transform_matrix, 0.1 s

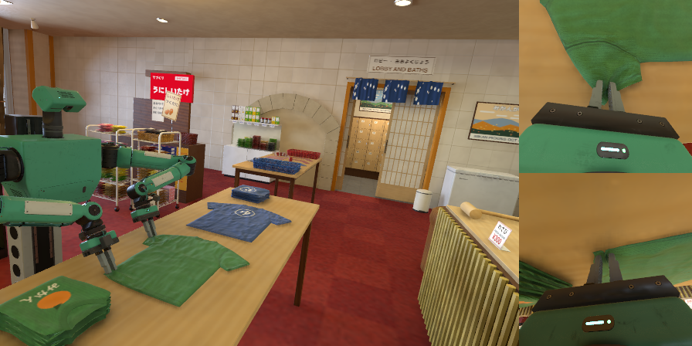R 572 -133 17, 50 3 -87, -7 100 0, 13. L 478 155 17, 50 -5 -86, -12 -99 -1, 12. Base. Camera 1372 -767 593, -39 90 -20, 91 41 10
right matrix: -0.863 -0.065 0.501 0.572 -0.057 0.998 0.032 -0.133 -0.502 0.000 -0.865 0.017; gripper: 0.013
left matrix: 0.856 -0.117 0.503 0.478 -0.103 -0.993 -0.055 0.155 0.506 -0.005 -0.863 0.017; gripper: 0.012
base: 0.000 0.000 0.000

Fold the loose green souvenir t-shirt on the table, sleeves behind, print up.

right matrix: -0.869 -0.064 0.491 0.572 -0.055 0.998 0.033 -0.132 -0.492 0.001 -0.871 0.014; gripper: 0.010
left matrix: 0.860 -0.117 0.497 0.478 -0.103 -0.993 -0.055 0.155 0.500 -0.004 -0.866 0.015; gripper: 0.009
